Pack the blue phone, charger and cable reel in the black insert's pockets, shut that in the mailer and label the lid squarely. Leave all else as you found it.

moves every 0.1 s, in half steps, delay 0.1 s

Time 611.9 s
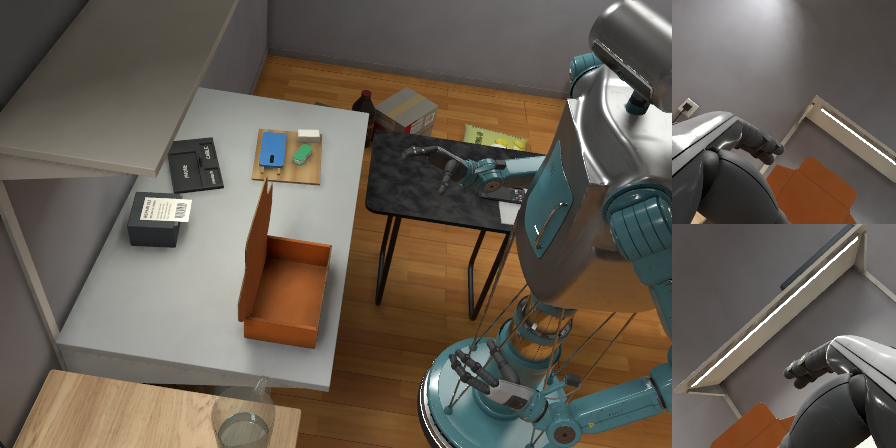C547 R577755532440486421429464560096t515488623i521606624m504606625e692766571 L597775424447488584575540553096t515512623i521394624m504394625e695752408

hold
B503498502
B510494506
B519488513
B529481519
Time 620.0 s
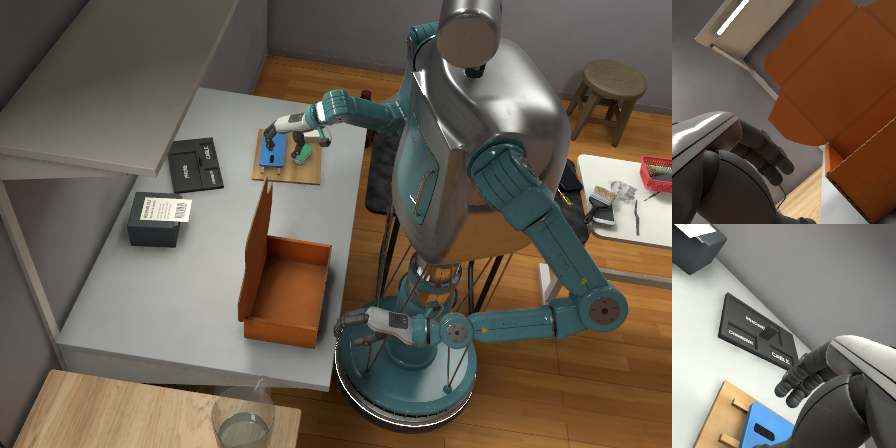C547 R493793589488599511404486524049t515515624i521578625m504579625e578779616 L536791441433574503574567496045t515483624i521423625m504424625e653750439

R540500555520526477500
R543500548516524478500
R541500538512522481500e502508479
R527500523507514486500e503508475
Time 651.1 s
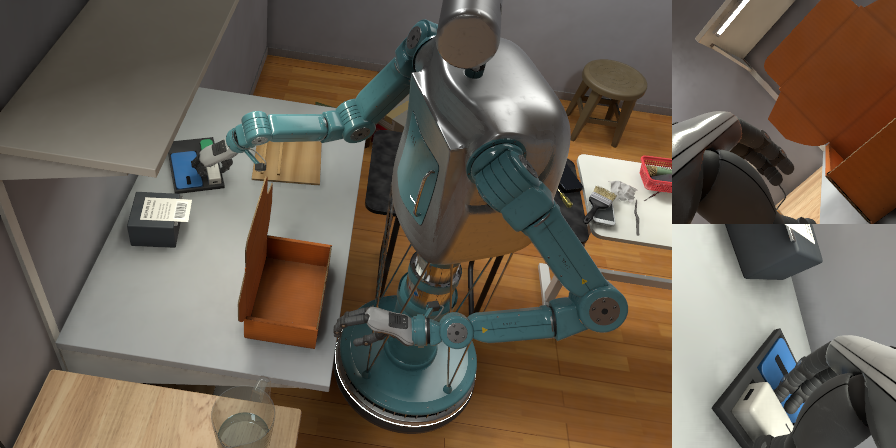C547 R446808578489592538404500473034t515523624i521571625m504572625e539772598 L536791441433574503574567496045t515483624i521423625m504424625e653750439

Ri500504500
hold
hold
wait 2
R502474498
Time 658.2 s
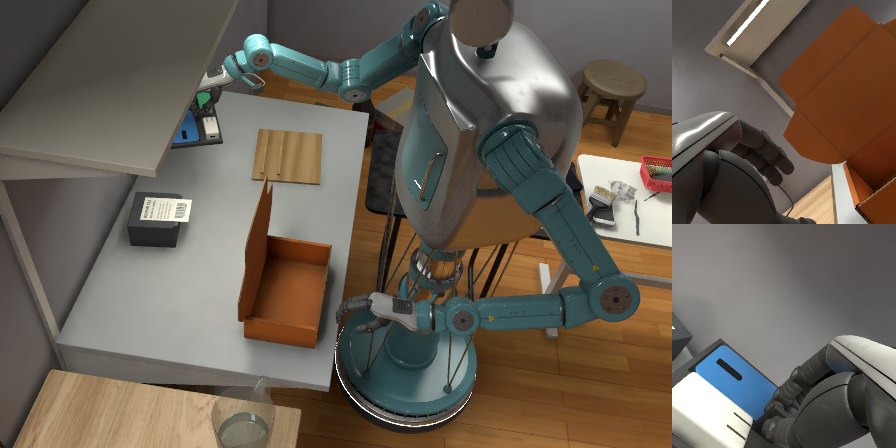C547 R437767589471596492407470476000t515538624i521553625m505554625e538754617 L536778441433574503574567496045t515483624i521423625m504424625e654738437

R500500500500500500500
hold
hold
hold
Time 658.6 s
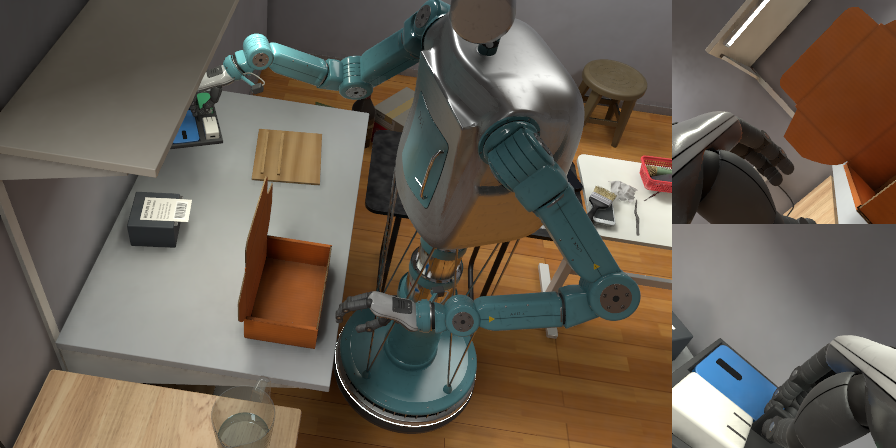C547 R437767589472596493407471476000t515538624i521553625m505554625e538752618 L535778441433574503574567496045t515483624i521423625m504424625e654737437

B499501499
R500498500 B497507496
B494517489
B490528482
Rt504525489m500491496 B486538476
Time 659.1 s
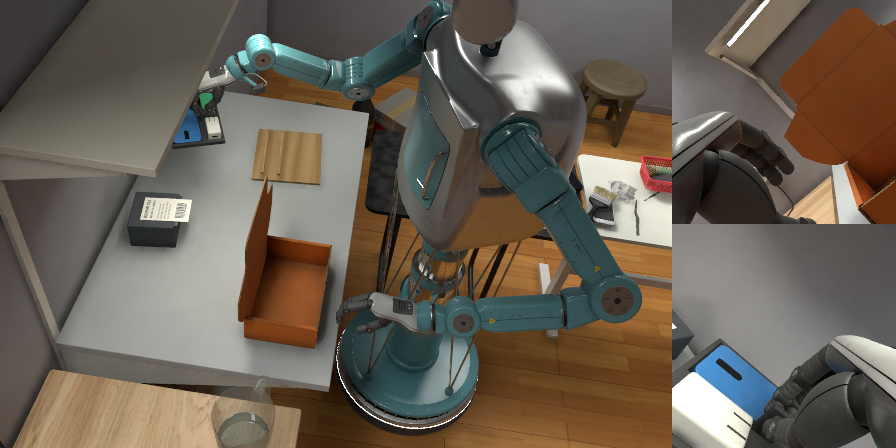C547 R439767589472596493407471478000t515538624i521553625m505554625e541752616 L536778439433574504574567495045t515483624i521423625m504424625e654737434

B483546471
B481552467
B480557464
B479561461
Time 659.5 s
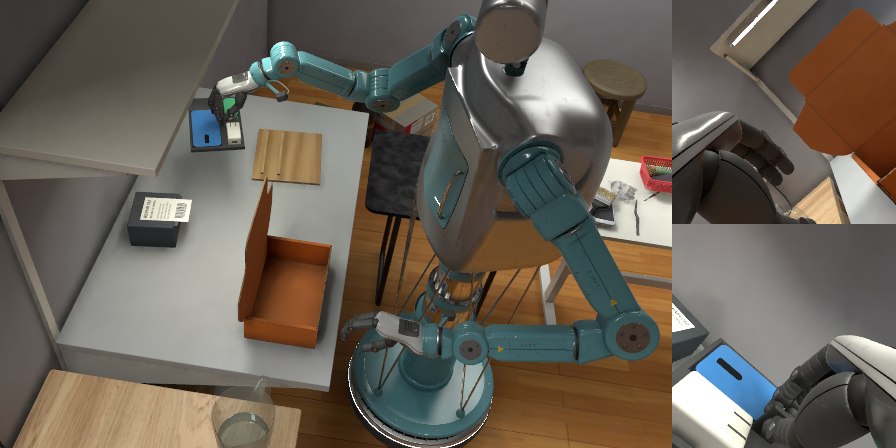C547 R455767585471596495406471486000t515538624i521553625m504554625e559752604 L538778428434574510573567489045t515483624i521423625m504424625e656737412

B479562460
B479561461
B480558463
B481553466
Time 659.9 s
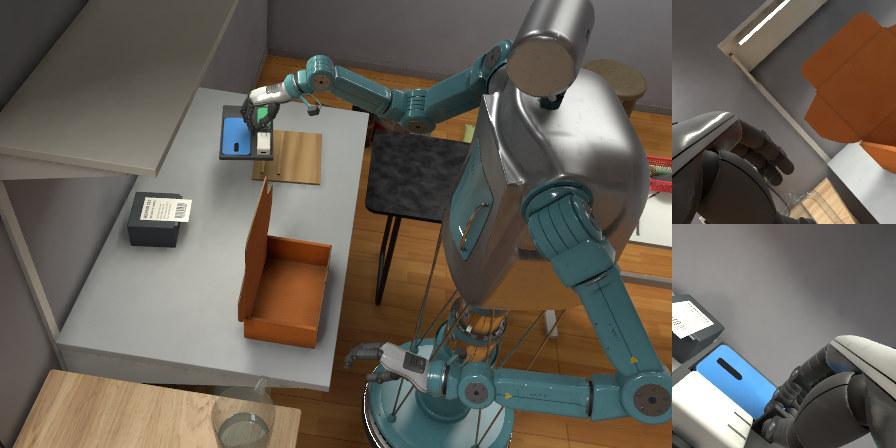C547 R476767577470596499405470497000t515538624i521553625m504554625e581752584 L540778411435574518572567480045t515483624i521423625m504424625e655737382

B483547470
B486539475
B489530480
B492520487
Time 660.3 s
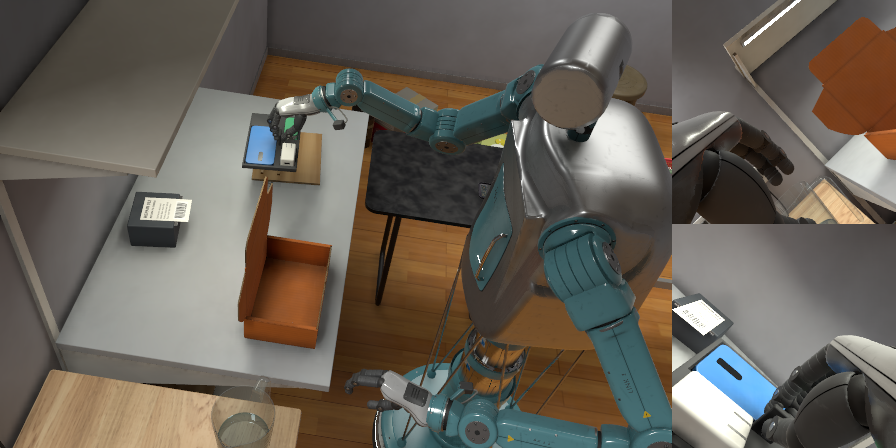C547 R492767570470596502405470506000t515538624i521553625m504554625e597752567 L540778398437574524569567474045t515483624i521423625m504424625e651737359

B496510494
hold
hold
hold
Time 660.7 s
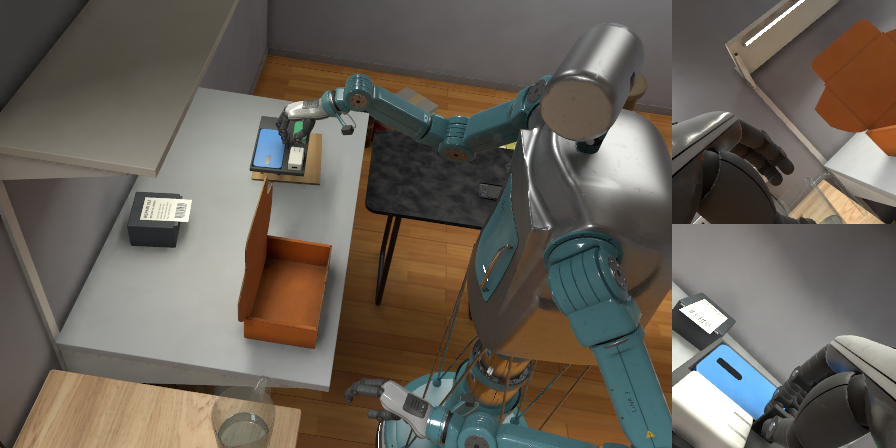C547 R496767567471596503405470508000t515538624i521553625m504554625e601752562 L540778395438574525569567472045t515483624i521423625m504424625e650737353

hold
hold
hold
hold
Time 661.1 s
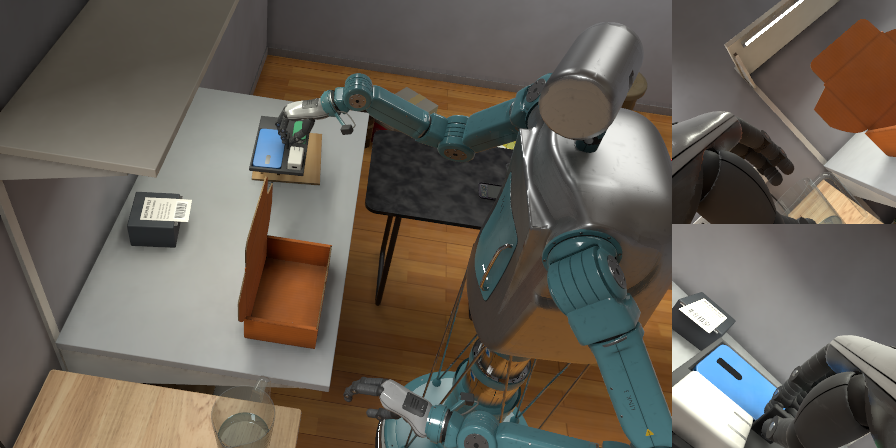C547 R496767568471596502405471508000t515538624i521553625m504554625e601752562 L540778395438574525569567472045t515483624i521423625m504424625e650737353

R519504489
R538512477
R558520468500502500500
R568524461
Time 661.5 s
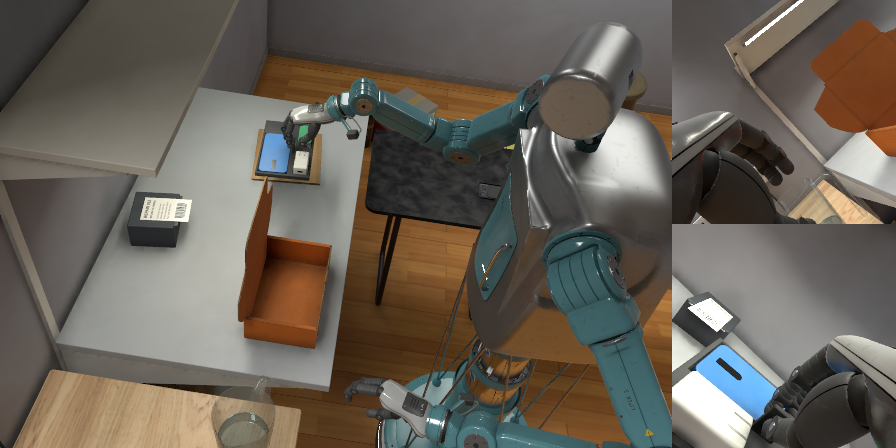C547 R501769565471596503405471508000t515538624i521553625m504554625e605754561 L540778395438574525569567472045t515483624i521423625m504424625e650737353

R577530453500504500500
R582532446
R577530435
R568526424499502498500
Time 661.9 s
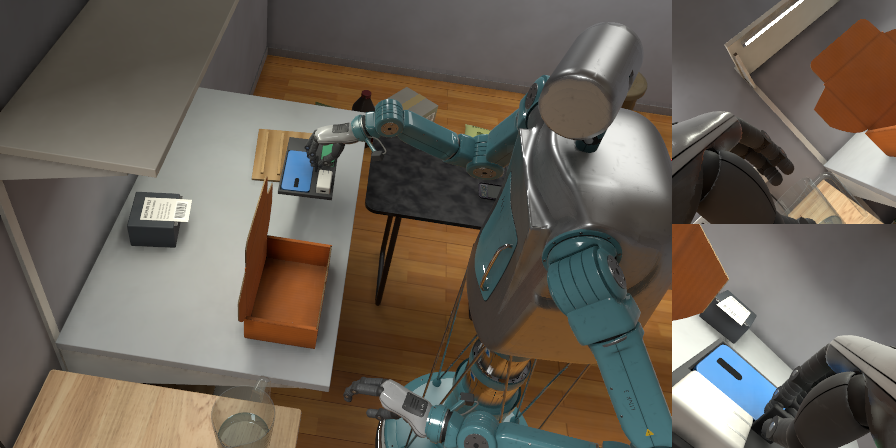C547 R517775555471596503405470510000t515538624i521553625m504554625e620761557 L540778395438574525569567472045t515483624i521423625m504424625e650737353

R548522410
R528516399500502500500
R508508393
R495500391e480510451
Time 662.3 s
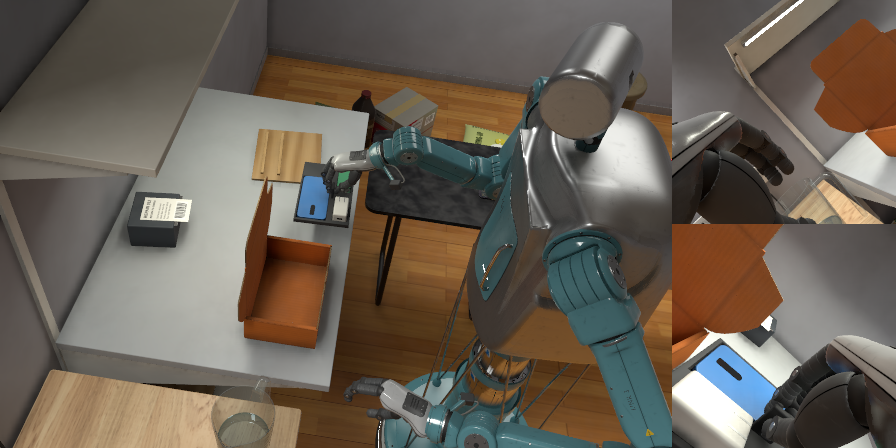C547 R526780536471596504405471512000t515538624i521553625m504554625e630766546 L540778395438574525569567472045t515483624i521423625m504424625e650737353

R489498392e465502484
R487498393e455496499
R487500393e447494497
R486498392e439490492
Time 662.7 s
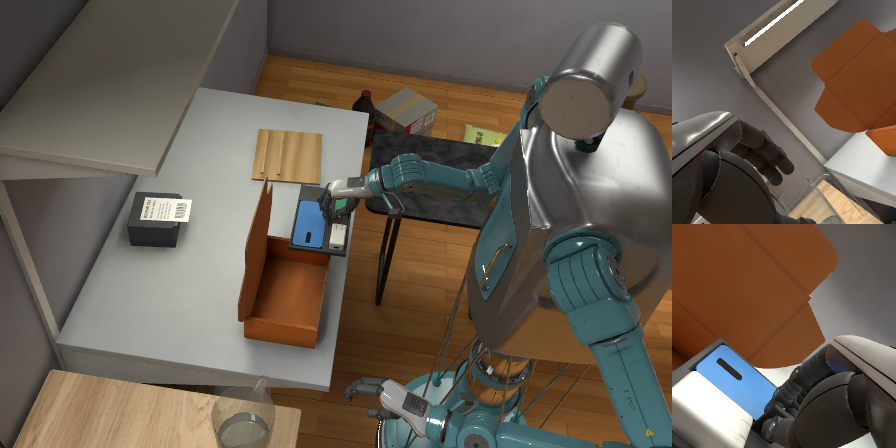C547 R524780513471596504405471512000t515538624i521553625m504554625e623768539 L540778395438574525569567472045t515483624i521423625m504424625e650737353

R488498391e432488488
R487498393e429484482
R488498402e433482478
R489498413e448486464
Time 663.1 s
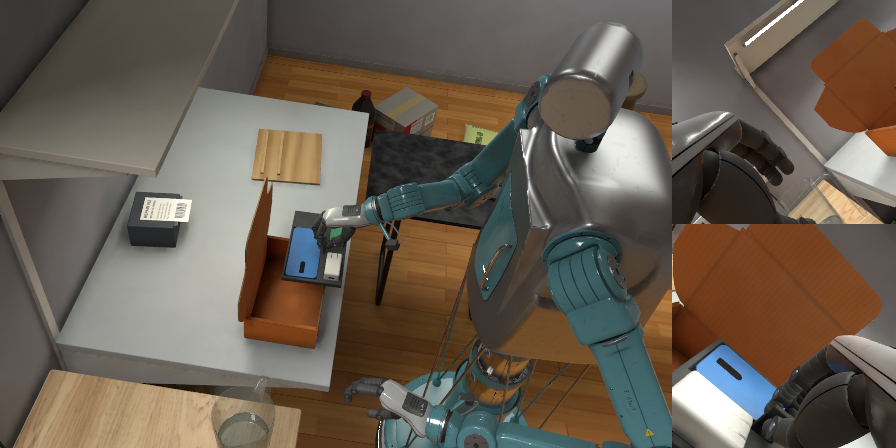C547 R521780491471596504405471512000t515538624i521553625m504554625e610765536 L540778395438574525569567472045t515483624i521423625m504424625e650737353

R492498428e467492457
R494498443e481496458
R497498460e489496470
R498498473
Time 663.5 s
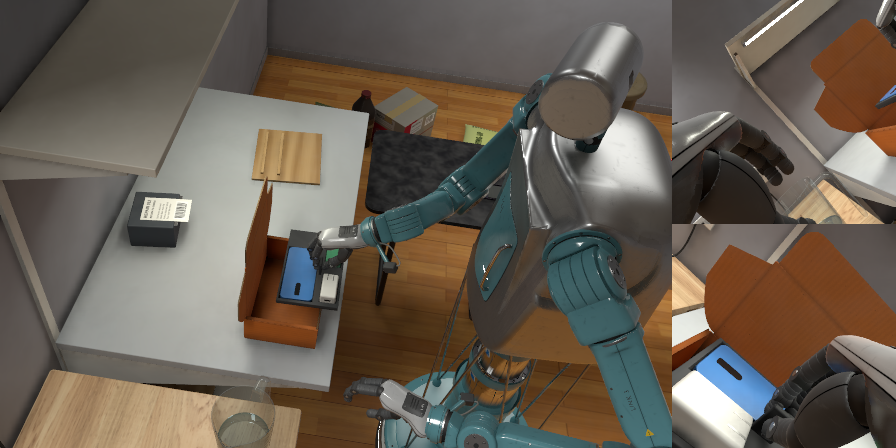C547 R519780477471596504405471512000t515538624i521553625m504554625e601763528 L540778395438574525569567472045t515483624i521423625m504424625e650737353

hold
hold
hold
R480502502498500501500
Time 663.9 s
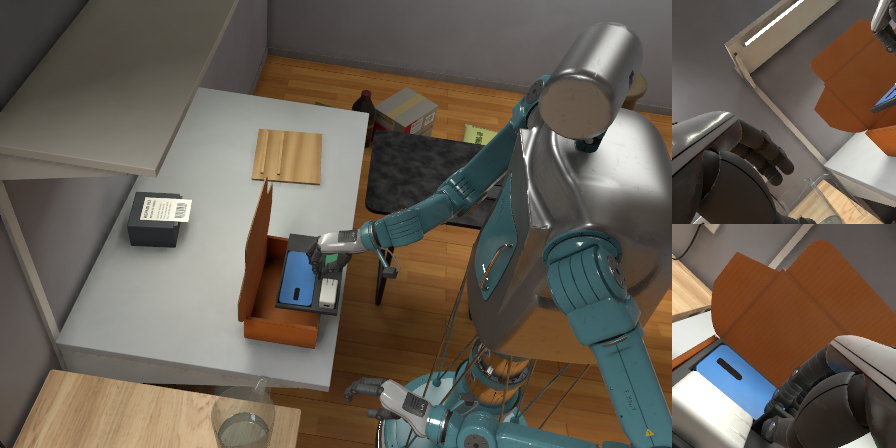C547 R519780475471596504405471512000t515538624i521553625m504554625e600762525 L540778395438574525569567472045t515483624i521423625m504424625e650737353

R461504505499502503500
R450508507
R453514507499502503500
R466522506499502503500
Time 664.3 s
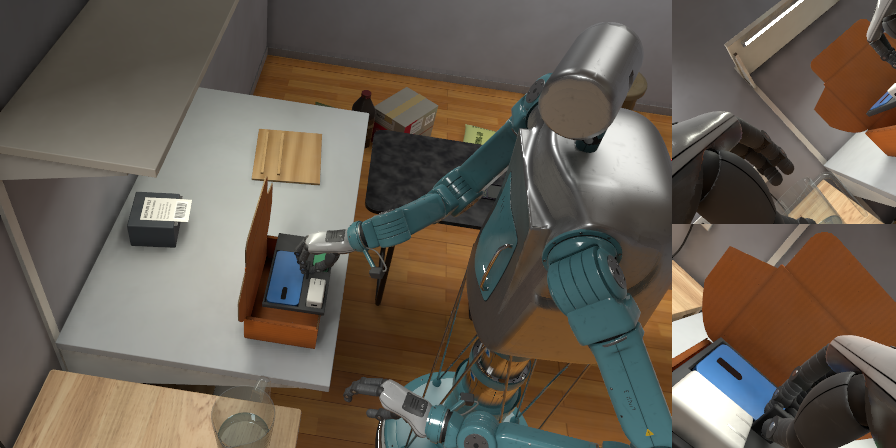C547 R511782476470595504405470513000t515538624i521553625m504554625e597761524 L540778395438574525569567472045t515483624i521423625m504424625e650737353

R481526504
R491534501
R497542499
R500548500
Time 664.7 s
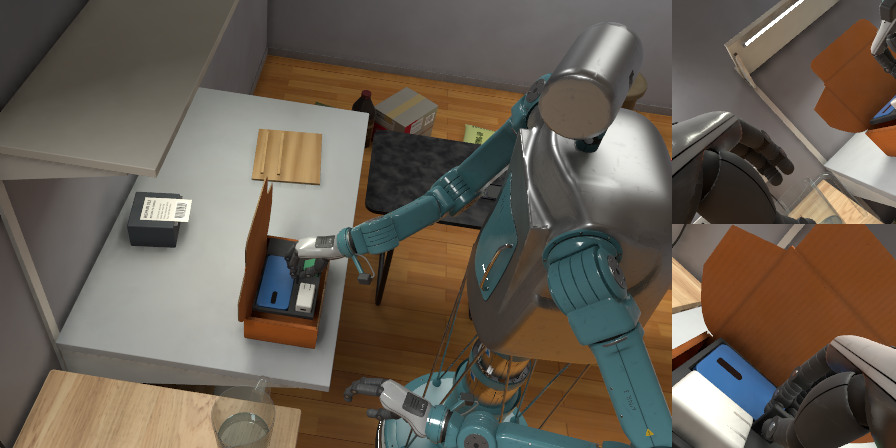C547 R507788476470595504406469514000t515538624i521553625m504554625e596760523 L540778395438574525569567472045t515483624i521423625m504424625e650737353

R500548500
R500548500
R502548499e503502501
R503538501
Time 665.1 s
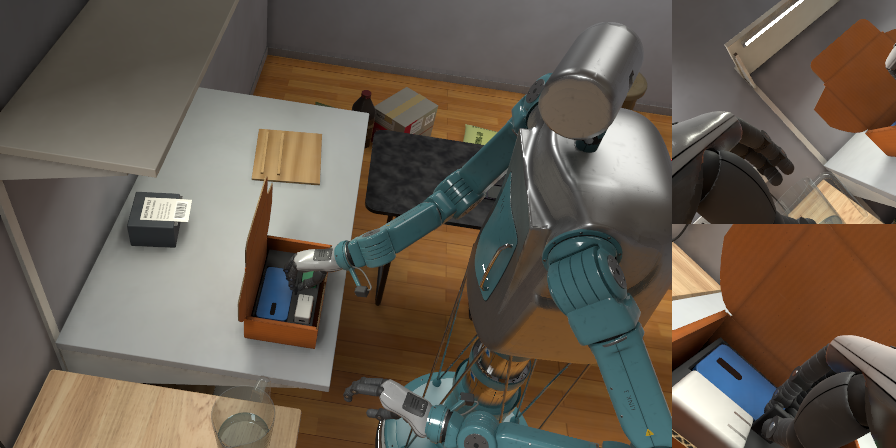C547 R507799476470595504406469514000t515538624i521553625m504554625e598761522 L540778395438574525569567472045t515483624i521423625m504424625e650737353

R501526502
R500514500
hold
hold
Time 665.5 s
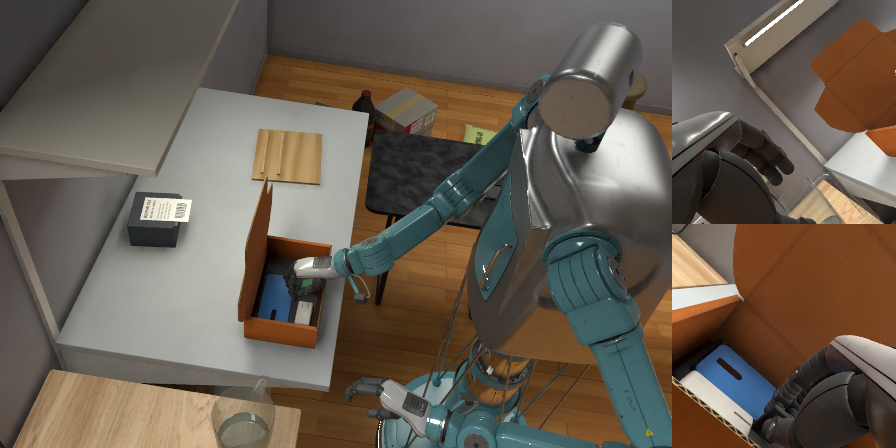C547 R507804476470595504406469514000t515538624i521553625m504554625e598761522 L540778395438574525569567472045t515483624i521423625m504424625e650737353

hold
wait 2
R500502500
R500508500
R502510499
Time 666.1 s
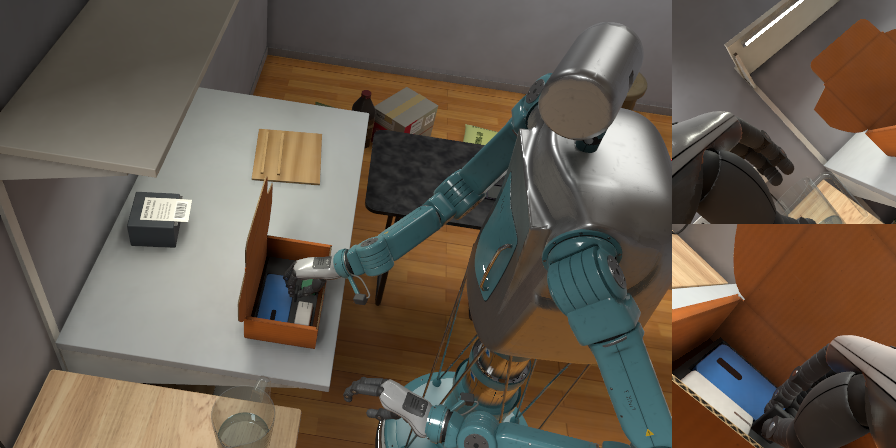C547 R507804476469595504406469514000t515538624i521553625m504554625e598761522 L540778395438574525569567472045t515483624i521423625m504424625e650737353

R502510499
R500510500
R500510500
R500498500
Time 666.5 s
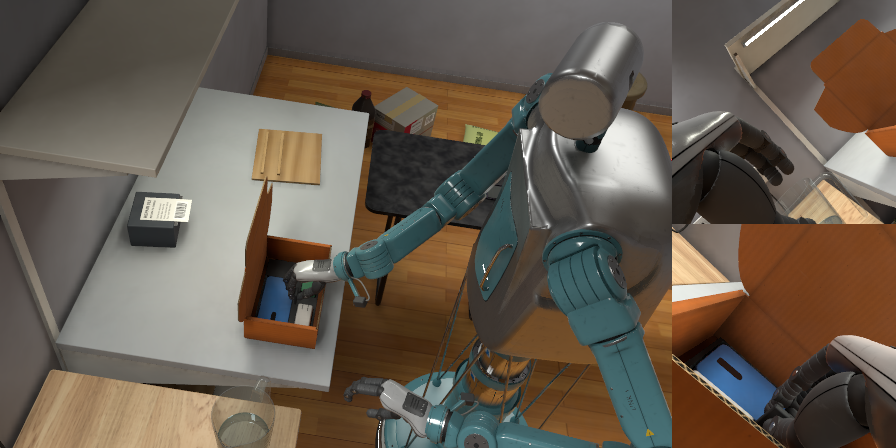C547 R507806476469595504406469514000t515538624i521553625m504554625e598761522 L540778395438574525569567472045t515483624i521423625m504424625e650737353

hold
hold
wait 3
R501500502t504522491i498485494
Rt501509497i499494498m500496499
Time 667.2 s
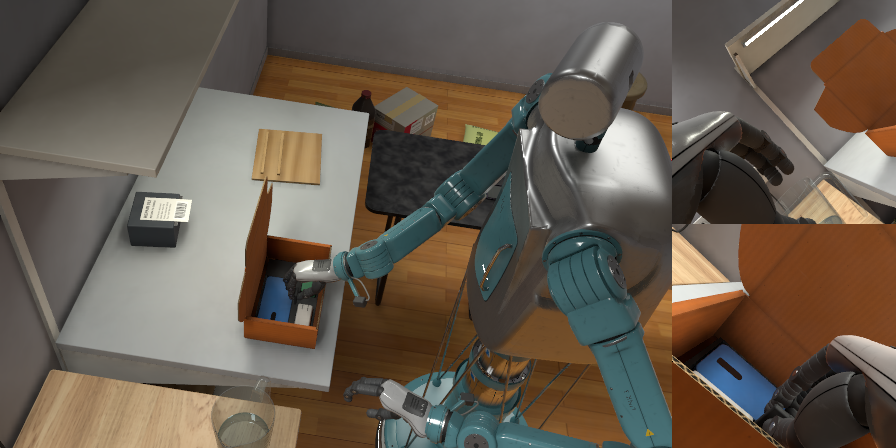C547 R507806476469595504406469514000t515538624i521553625m504554625e598762522 L540778395438574525569567472045t515483624i521423625m504424625e650737353

Rt500499500i501500500m500501500
Ri502501500
Rt500499500i501502500m500502500
Rt500498500m500502500
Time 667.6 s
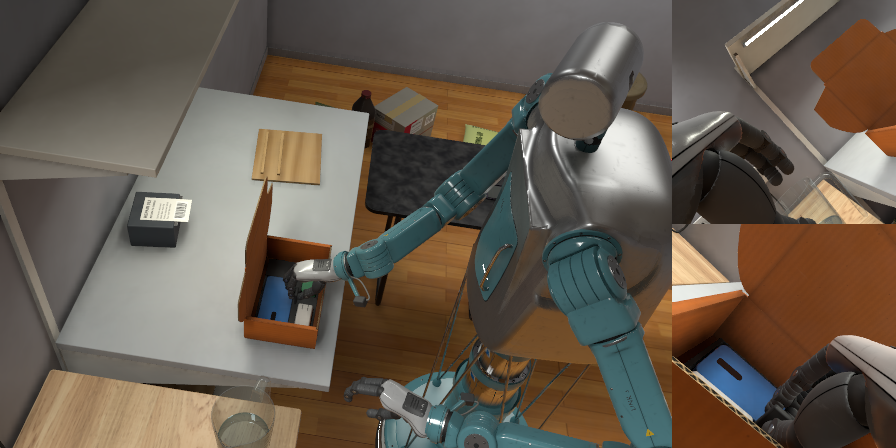C547 R507806476469595504406469514004t515536624i521555626m504556626e599762522 L540778395438574525569567472045t515483624i521423625m504424625e650737353

Rt500496500i500505500m500505500
Rt500493500i500507499m500507499
Rt500496500
Ri500504500m500503500
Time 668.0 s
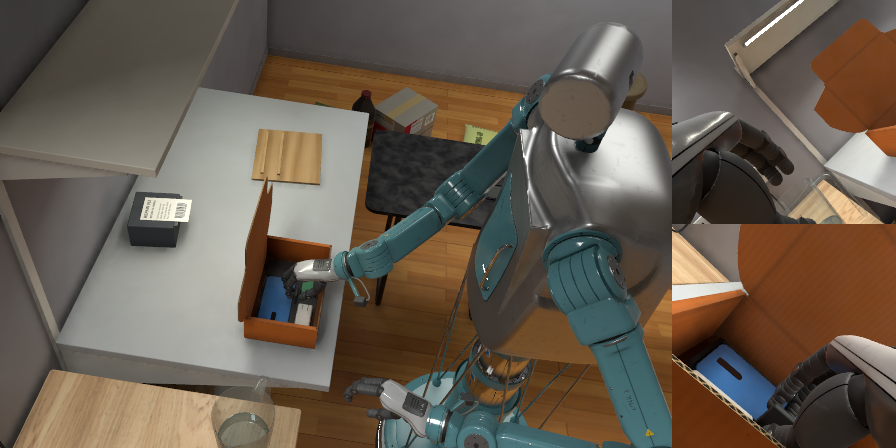C547 R507806476469595504406469514015t515531624i521561625m504562625e599762522 L540778395438574525569567472045t515483624i521423625m504424625e650737353

hold
hold
R500474500t501493501i500505500m500505500
R500446500t501486501i500510500m500510500
R501422502502500503500t500485500i500512500m500512500
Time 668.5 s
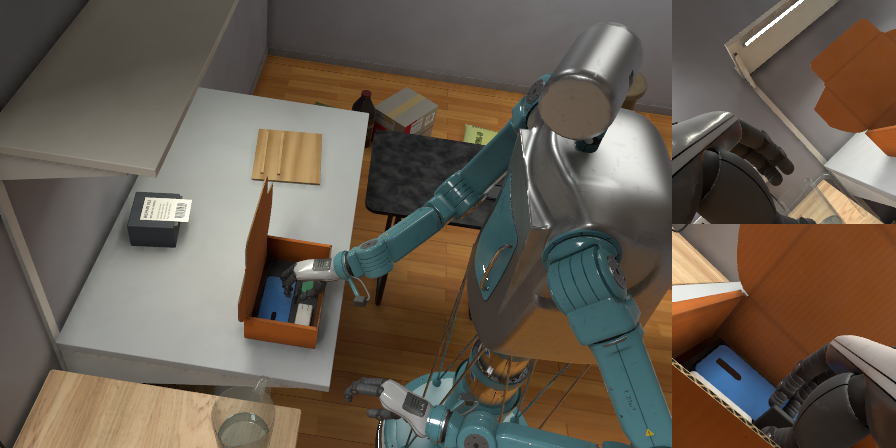C547 R507805476469595504406469514020t515530624i521565625m504565625e599762522 L540778395438574525569567472045t515483624i521423625m504424625e650737353

R501410502501500506500t500491500 L498500504
R504404507502498515500t500497500e498498520 L489500525499504498500
R506402513504498526500e501500529 L480498552497508495500
R506404517506500534500 L469496580496514493500
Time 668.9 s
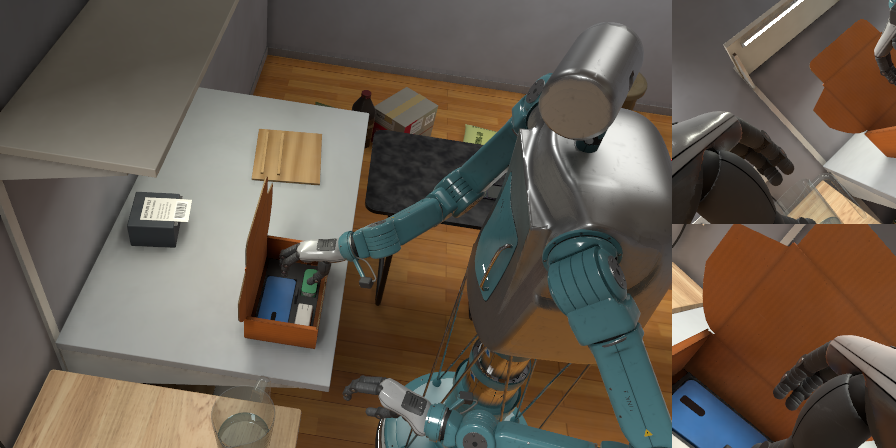C547 R507786477464593504408464513045t515516625i521576625m504576625e598761525 L539778397438575526569567471045t515483624i521423625m504424625e649738353

R507406519506500536500 L460496597495516491500
R509408518506498536500 L457496603494518490500
R506408517506498536500e501498529 L458496605496518489500
R499410514506498536500e495494526 L456496606497518490500
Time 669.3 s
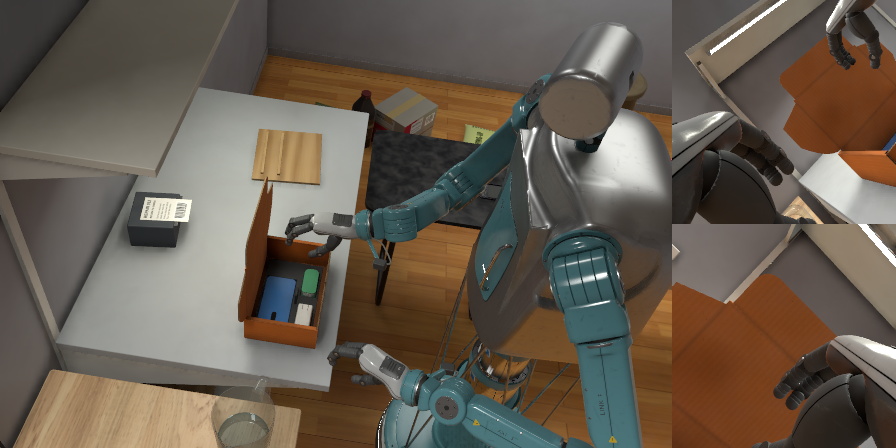C547 R508766481442581507419442510045t515516625i521576625m504577625e600762531 L532778416446579529569561462045t515483624i521423625m504424625e633745351

R493414511506500536500e491492520 L454500605497518490500
R485420507506500536500e486492511 L445510599496514493500
R477424500504498537500e480490505 L437522589497510495500
R469428495504498537500e472486500 L433532575500506496500
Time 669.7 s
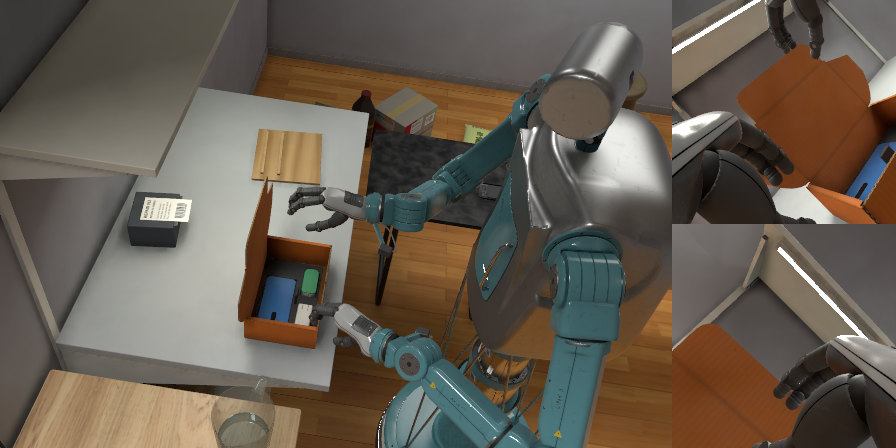C547 R506747483423563510437423507045t515516625i521576625m504577625e598760535 L522778437454583532568556452045t515483624i521423625m504424625e610752357

R461432493504500537500 L434536561501504497500
R451438492506500536500 L446530542
R439450495505500535500 L464520526
R425472499503500531500 L482510513
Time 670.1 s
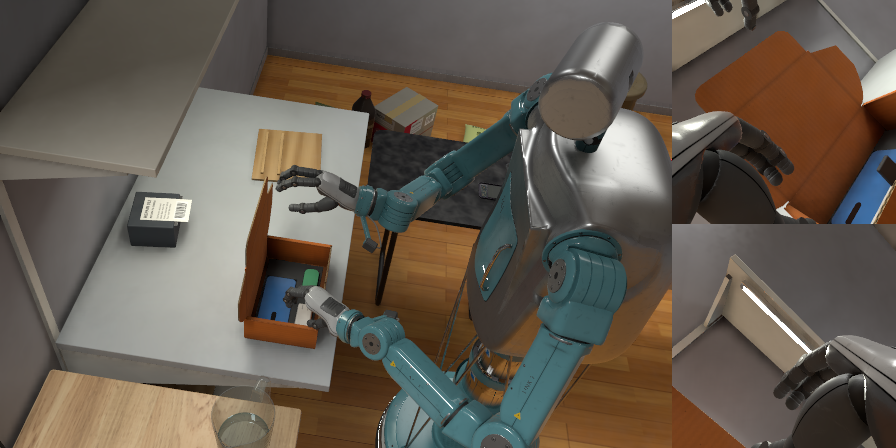C547 R498732482409541511460409504045t515516625i521576625m504577625e592757534 L509785450457584532567554449045t515483624i521423625m504424625e596757369

R419492502502498527500 L494504506
R434504503502498520500
R454504502502500511500
R478502502500500504500
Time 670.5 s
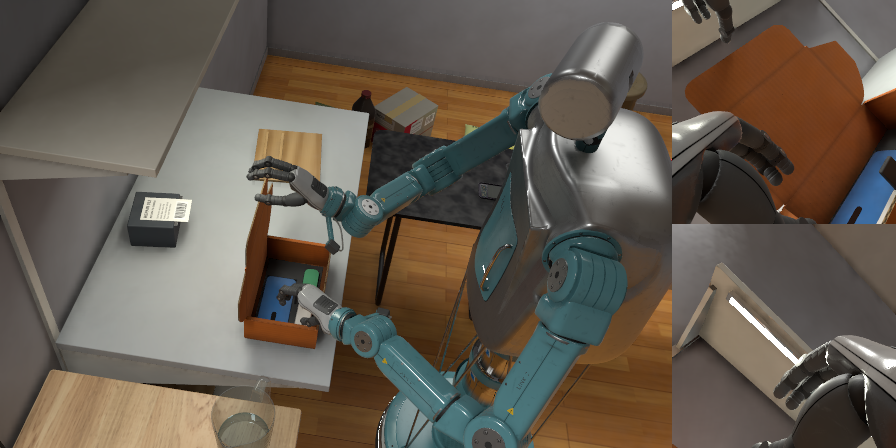C547 R482728482403522511478403502045t515516625i521576625m504577625e583751531 L507786452457584533567554450045t515483624i521423625m504424625e594757371

hold
hold
hold
L500510500
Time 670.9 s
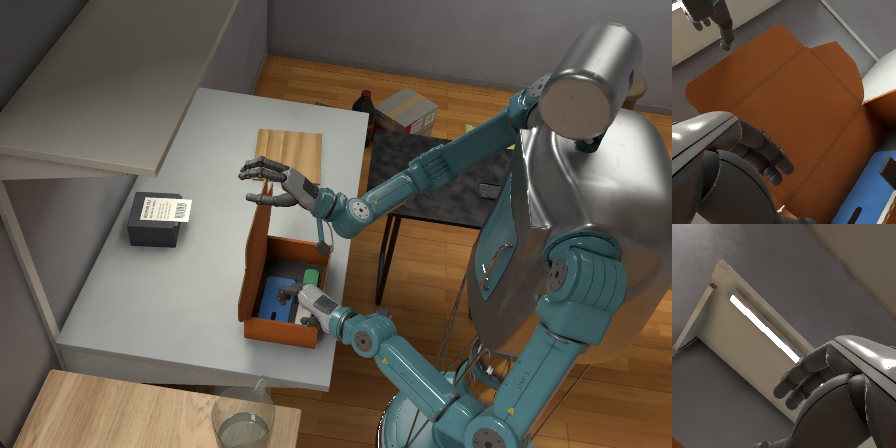C547 R479728483403520511480402502045t515516625i521576625m504577625e582750530 L507786452457584533567554450045t515483624i521423625m504424625e594757371

R500504500 L500520500
R500516500 L500524500
R502528499 L502522499
R511526498501500502500e505502504 L502514499
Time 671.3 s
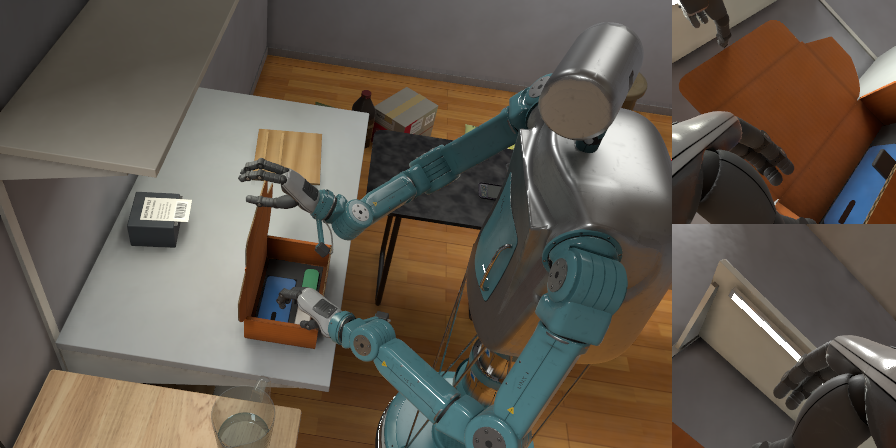C547 R479731483403520512480402502045t515516625i521576625m504577625e582750530 L507790452457584533567555450044t515483624i521423625m504424625e594758372

R519520496500500504500
R522516498500500504500
R524518497500500504500t500497500 Lt499504501
R528518497500500504500t500494500
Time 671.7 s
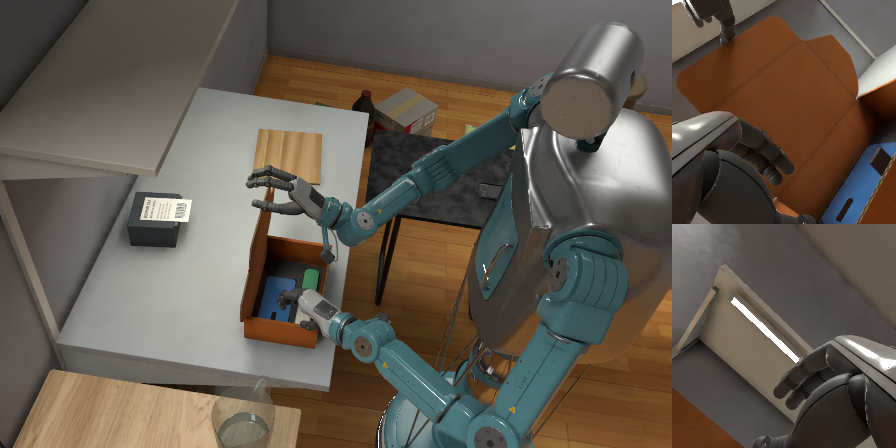C547 R484733482402517512483402502039t515522624i521576625m504577625e583751531 L507790452457584533567555450042t515480624i521423625m504424625e595758372

R528518497500500504500t500491500 Lt500505501
R527520498t500488500 Lt500506500
R524526497501500502500t499486501
R515536498t499483501 Lt500507500
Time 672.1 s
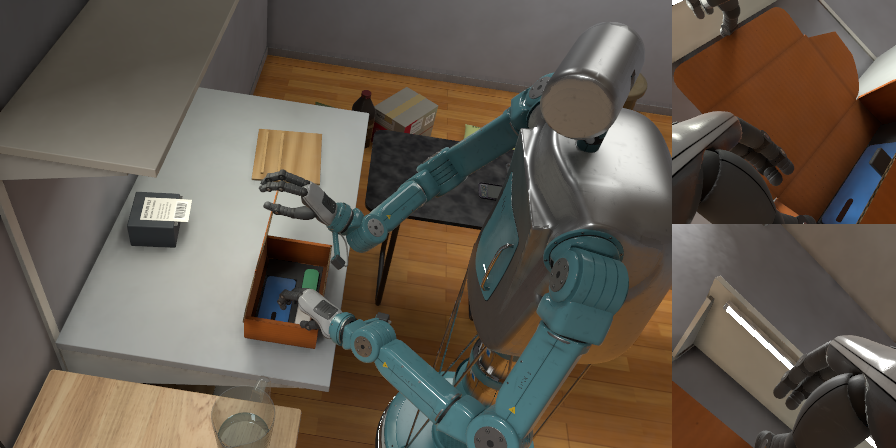C547 R490735481402514511486401502035t516527623i521576625m504577625e587754532 L507790452457584533567555450042t515481624i521423625m504424625e595758372

R509550499t499480501
R509562499500500493500t500476502 Lt500508501
R513570502501500486500t500471502
R516562500499500482500t501474501 Lt500508501
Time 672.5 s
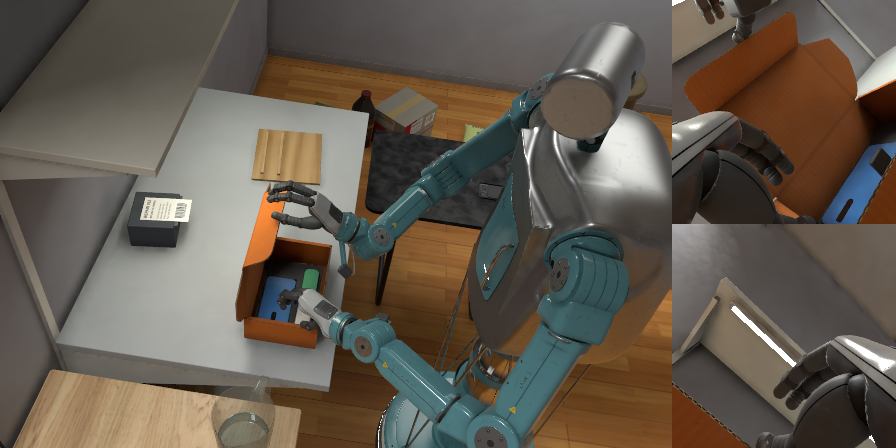C547 R493743481402516511484401502041t515520624i521576625m504577625e590756532 L507790452456584533567555450043t515481624i521423625m504424625e595758372

R516552500498502478500 Lt500508501
R510546501497502472500t500491499
R501542502496500467500t500495499 Lt500509501
R494534501496500470500t499496500
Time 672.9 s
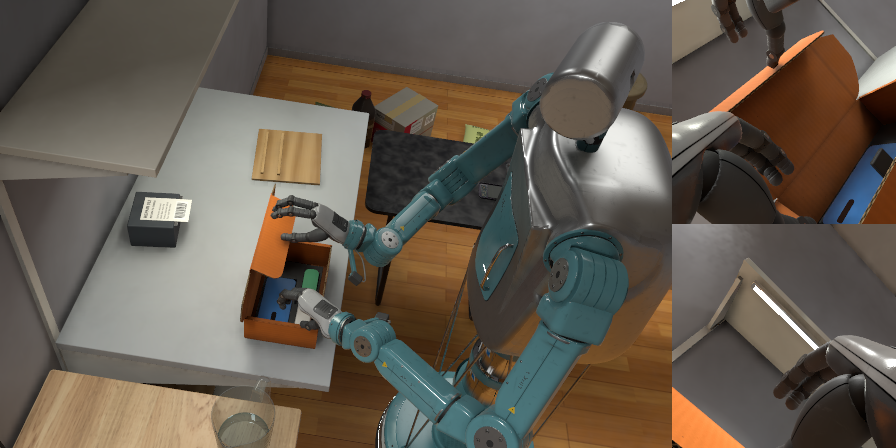C547 R497753481406533511467406504054t516508624i521576625m504577625e595759532 L507790452456584533567555450043t515482624i521423625m504424625e595758372

R491520501498500473500t499498500e499502498 L499506498
R491486501497500476500t499499500e491496501 L499484498t500509500
R491452501498500478500t499501500e486492499 L496460493
R483424503496500479500t499502500e472482492 L484440470500496500500t500503500
